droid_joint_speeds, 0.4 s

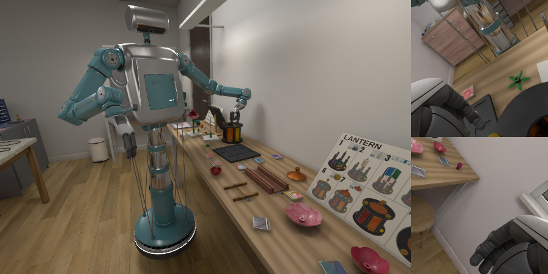R joints -4 40 5 121 25 -79 30, 400 -387 242, 0 0 -100, 97 -25 0, 30, tips 15 25 124, 21 69 125, 4 70 126. L joints 11 53 -4 67 86 -100 -116, 310 482 169, 0 0 -100, 18 98 0, 22, tips 15 -21 124, 15 -72 126, 7 -43 74. Torso joints 508. Base. Camera 1021 -691 499, -62 72 -31, 77 64 -3

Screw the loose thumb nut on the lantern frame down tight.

[0.00, 0.00, 0.00, 0.00, 0.00, 0.00, 0.00, 0.69, 0.000, 0.000, 0.000, 0.000, 0.000, 0.000, 0.000, 0.000, 0.000, -0.34, -0.03, 0.32, 0.17, 0.09, 0.33, 0.49, 0.77, 0.000, 0.000, 0.000, 0.000, 0.000, 0.000, 0.000, 0.000, 0.000, 0.000, 0.000, 0.000, 0.000]
